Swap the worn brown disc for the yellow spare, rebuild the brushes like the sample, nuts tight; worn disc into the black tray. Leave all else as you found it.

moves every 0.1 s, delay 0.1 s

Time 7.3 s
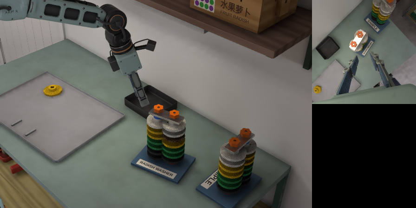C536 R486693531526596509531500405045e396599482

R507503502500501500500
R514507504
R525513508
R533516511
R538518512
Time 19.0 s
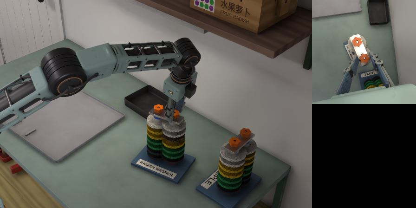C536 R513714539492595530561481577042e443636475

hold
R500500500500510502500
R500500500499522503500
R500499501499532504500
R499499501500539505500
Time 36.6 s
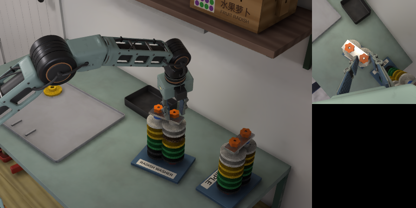C536 R513715539504595531595487528041e437627475

R500499501502544506500
R500499501502543505500
R501500500503543505500
R500500500503544504500
R500500500503543504500
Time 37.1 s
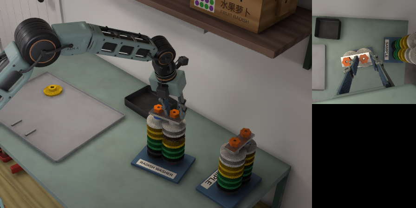C536 R513714539518595525586497449042e428619482

R500500501504543504500
R500499500505543503500
R499499500505543503500
R499499500505543502500
R500500501505543502500
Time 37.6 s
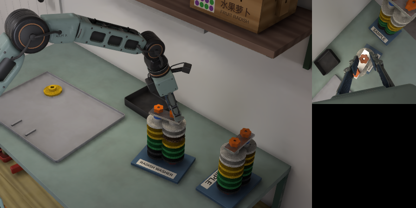C536 R513714539528595514522507403041e420618493

R499501501505543501500
R499501500506544500500
R499500501506542500500
R500500500504535500500
R500501501503526500489
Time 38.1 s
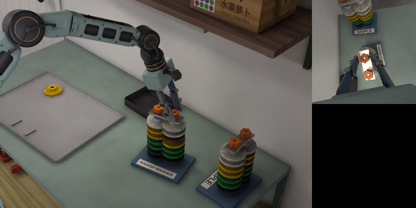C536 R513714539531595499445517418042e414623506

R500500500502514500500
R500499500
hold
R501499501500498499500
R501499501499491499500
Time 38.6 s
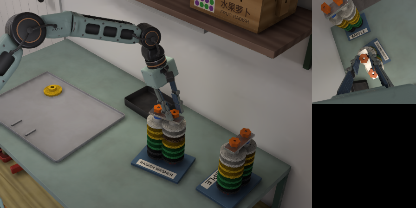C536 R512715539530595494427518434034e414626509

R501499500498482500500
R502499500497471500500
R502499500495463500500
R502499500494461500500
R502499500494461499500
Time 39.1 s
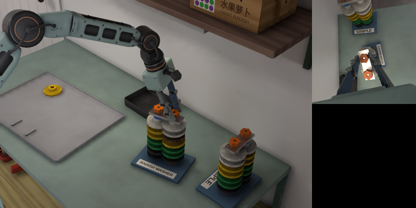C536 R512715539531595502458515410033e415622504

R502499500495460498500
R502499500495460498500
R502499500495460498500
R502499500495460497500
R502499500495459497500
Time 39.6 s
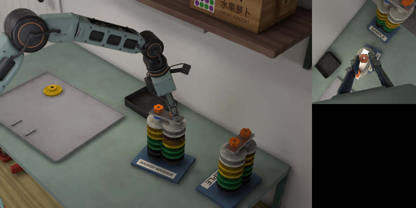C536 R513715539527595515529506405033e420618492

R502500500496459496500
R502500500496460496500
R501501500496460495500
R501501500497460495500
R501501499497460495500
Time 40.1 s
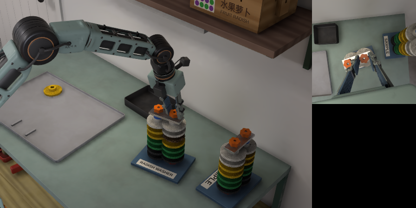C536 R513714539517595525586498450033e428620482

R501501499498460494500
R501501499498460493500e513511492
R501501499498460493500
R501501499499460493500
R501501499500461494500
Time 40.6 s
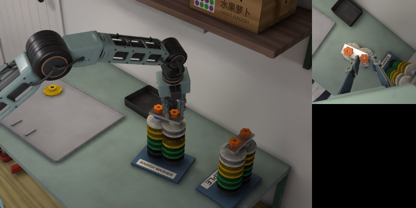C536 R513714539504595530597489522033e436626476

R501501499500462494500
R501501499501468494500
R501501499501476495508
R500501499501486497500
R500500500
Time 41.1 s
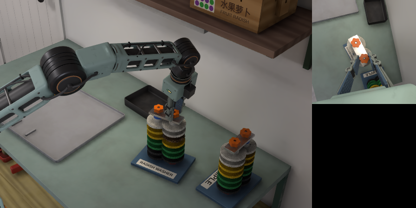C536 R513714539492595530565482574035e443636475

hold
hold
hold
hold
R500500500500510501500
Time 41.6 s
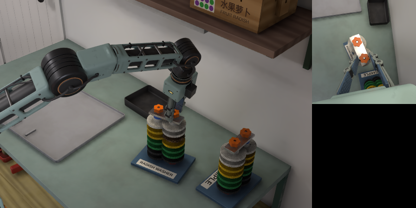C536 R513714539492595530562481576041e443636475

R500500500499521503500
R499499501499532504500
R500500501500539505500
R500499501501543505500
R500499501501543505500
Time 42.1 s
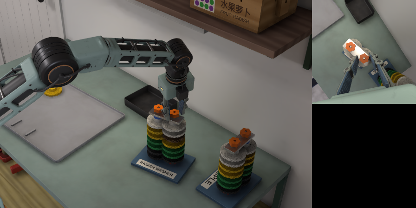C536 R513715539502595531592487536041e439629474

R500499501501544505500
R500499501502544505500
R501499500502544505500
R500500500503544505500
R500500500503543505500
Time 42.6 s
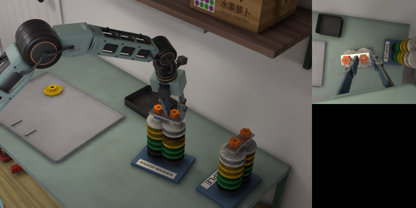C536 R513714539517595526590496457041e429620480

R500499500504544504500
R500500500504543504500
R500500500505543503500
R500500501505543503500
R499499501505543502500
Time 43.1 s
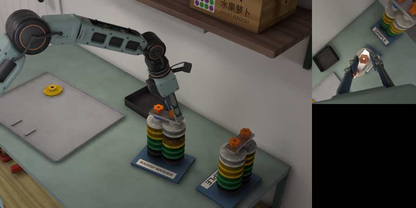C536 R513714539527595515530507405041e421618491

R499500501505543502500
R499501500505543501500
R500500500505543501500
R499500501506543500500
R499500501505536500500
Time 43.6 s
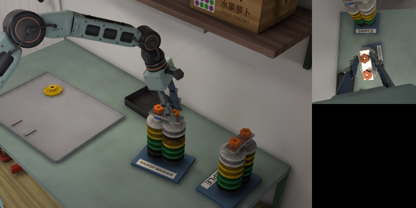C536 R513714539531595500452515414041e415622504

R499500500503526500489
R500500500502515499500
hold
R500500500500500500500
R501500501500498500500
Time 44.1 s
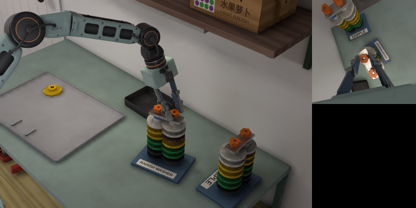C536 R512714539530595494427519435034e413626509

R501500501499491500500
R501500501498481500500
R502500500496471500500
R502500500495463500500
R502500500494460500500
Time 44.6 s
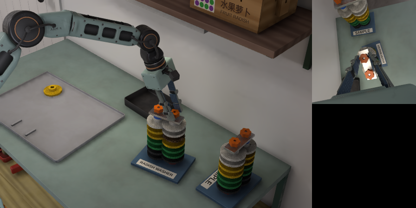C536 R512715539531595500451516414033e414623506

R502500500494459499500
R502500500495460499500
R503499500495460498500
R503499500495460497500
R502500500495459497500
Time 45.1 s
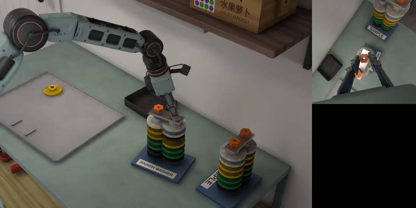C536 R513715539528595514522507403033e419618494

R502500500495460497500
R502500500496460496500
R502500500496460496500
R502501500496460495500
R501501500497460495500
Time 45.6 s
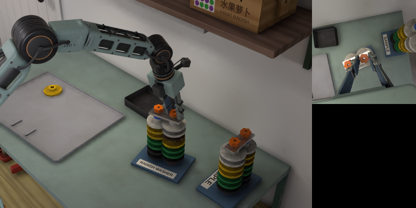C536 R513714539518595525582499443032e427619483

R501501500497460494500
R501501500497459494500
R501501500498460494500
R501501499499461494500
R501501499499460493500
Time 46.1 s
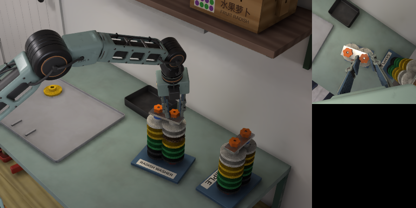C536 R513714539505595530599491514033e435625476

R501501499500460493500
R501501499501462493500
R501501499501468494500
R500500499501476496510
R500500499501486497508
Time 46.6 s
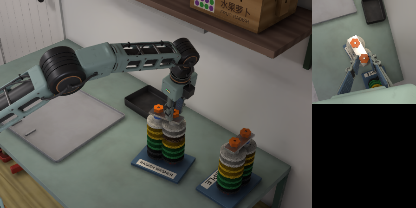C536 R513714539493595530568483571033e443635474

hold
hold
hold
hold
hold
R500500501500510501500
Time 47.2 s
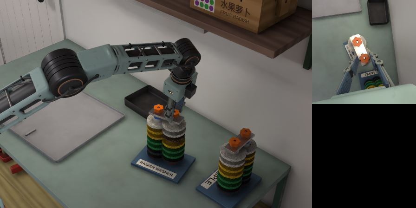C536 R513714539492595530562481576041e444636474

R500500501499521503500
R500499501499532504500
R500500501500540505500e483477505
R500499500501543505500
R500499500501543505500
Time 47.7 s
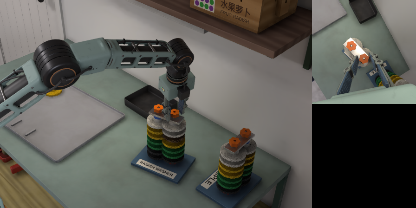C536 R513715539501595531589486542042e439629474

R501499500501544506500
R500499501502543506500
R500500501502543505500
R500500500502544504500
R500500501503544504500
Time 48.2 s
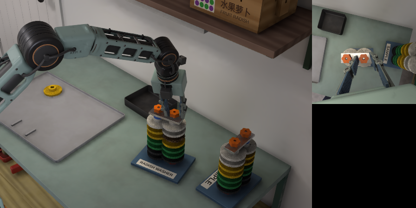C536 R513714539515595527593495465042e430620480

R501499501504543504500
R500500500504543504500
R500500500505543503500
R499499500505544503500
R500499500505544502500
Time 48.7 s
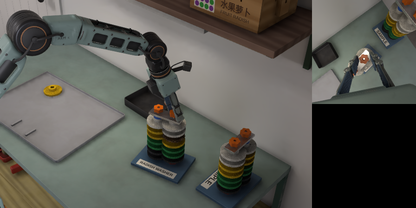C536 R513715539526595516538505408042e421618491

R500500500505543502500
R499501500506544501500
R499500501506543500500
R499500501505541500500
R499500501504536500500
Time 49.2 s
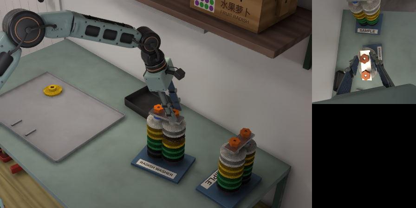C536 R513714539531595502459515410042e415622504

R499501501503527500489
R500500500502515500500
hold
hold
R501500500500498499500
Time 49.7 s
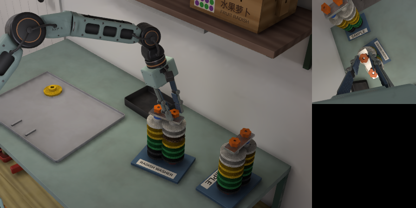C536 R512715539530595493426518435034e414627510

R501500500499490499500
R502500500498481500500
R502500500497471500500
R502500500495464500500
R503500500494461500500
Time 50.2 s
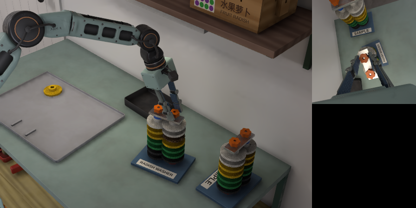C536 R512715539531595499446517418034e414623506

R503499500494461499500
R503499500495460498500
R503499500495460498500
R503500500495459498500
R502500500495459497500
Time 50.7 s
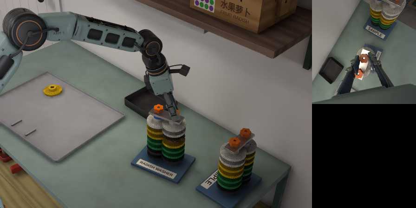C536 R513714539528595512515508401033e419618495

R502500500496460496500
R502500500496460496500
R502501500496459496500
R501501500496460495500
R501502500496460495500
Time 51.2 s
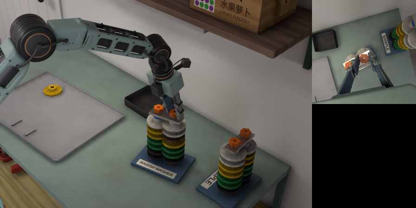C536 R513714539520595524578500437033e427619483

R501502500497459495500
R501502499498459495500
R501503499498460494500
R501503499498460494500
R502503499499459494500
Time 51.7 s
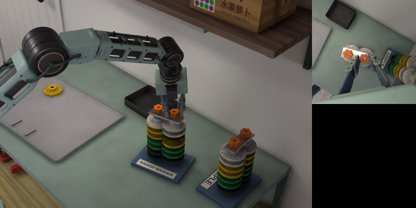C536 R513714539508595530599490506032e435624476

R502504499500460495500
R502504499500461494500
R502504499500467495500
R502504499501476496509
R502504500501487497500
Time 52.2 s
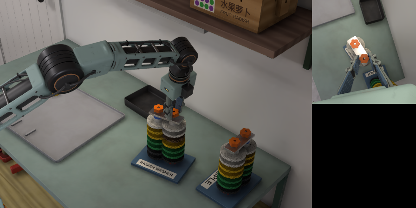C536 R513713539494595530571483569033e443635474

hold
R499499501500499499500
hold
R500500500
hold
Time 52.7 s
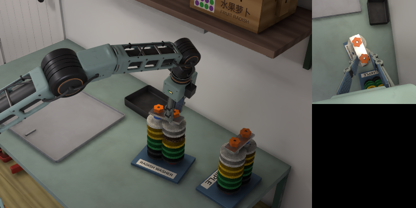C536 R513715539492595530562481576042e444636474

hold
R500500500500510501500
R500500500500521503500
R500499500500531504500
R500499501500539505500
R500499501500543505500
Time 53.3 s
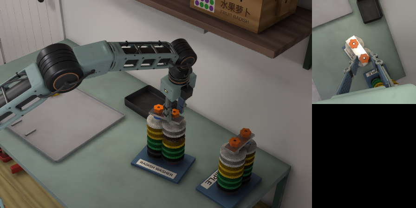C536 R513715539498595531581484556042e441632473

R501499500500544505500
R501500500501543505500
R500500501502543506500
R500499500503543505500
R501499500503543504500
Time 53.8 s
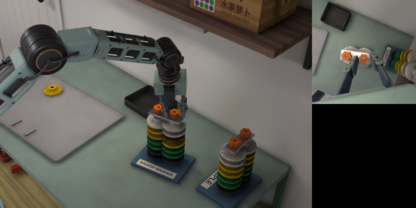C536 R513715539513595528598493479042e432622478

R500499500503543504500
R500500501504543504500
R500500501504544504500
R499500500504543504500
R500500500505543503500
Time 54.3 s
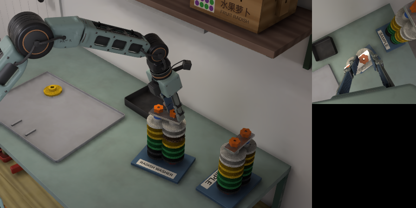C536 R513714539525595519552503415042e423618488

R500500500505544502500
R499500500505543501500
R498500501506544501500
R499500501506544501500
R500500501505542500500
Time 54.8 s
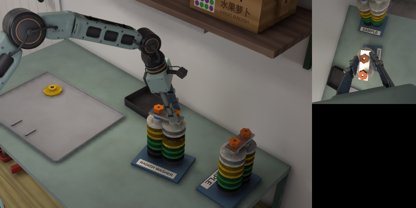C536 R513714539531595505474513404042e416620501

R500501501504535500500
R499500500504526500489
R499500499502514500500
hold
R500500501500501499500
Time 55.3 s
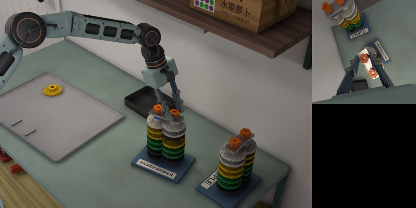C536 R513714539530595494427519434034e414626509

R500500500500499500500
R501500500499491500500
R501500500498482500500
R501500500496472500500
R501500500495465500500e504490485
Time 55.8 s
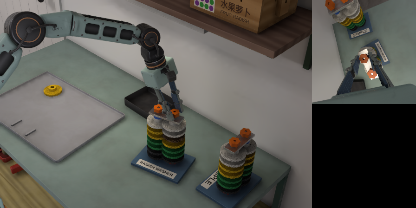C536 R513714539531595496436518425034e414624507

R502500500495462500500
R502501500495462500500
R502501499495461499500
R502501499495461498500
R502501499495461498500
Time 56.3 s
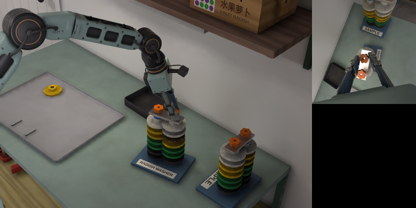C536 R513714539530595509499510400034e417619497

R502502499495461498500
R502502499495461497500
R502502499496462497500
R502502499496461496500
R502502499496462496500
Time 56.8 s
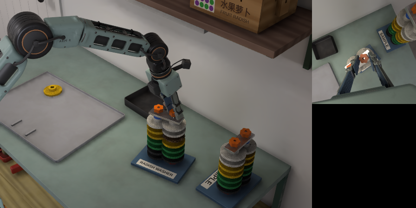C536 R513714539522595522567501425033e424618486

R502502499497468496500
R501502499498477498509
R501502499498488499500
R501502500499496499500
hold
